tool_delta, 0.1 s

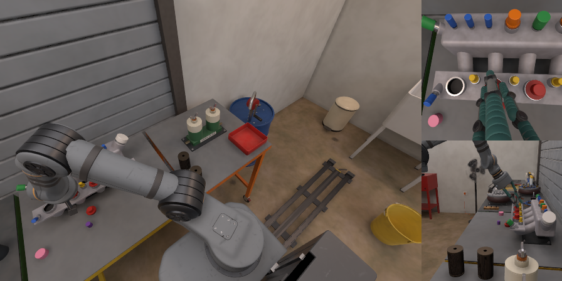R -598 729 351, -46 82 35, 19 -29 94, 27. Base. Camera 1712, 0 76 65, 100 0 0

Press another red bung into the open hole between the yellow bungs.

R494496512501499500474 B500500500
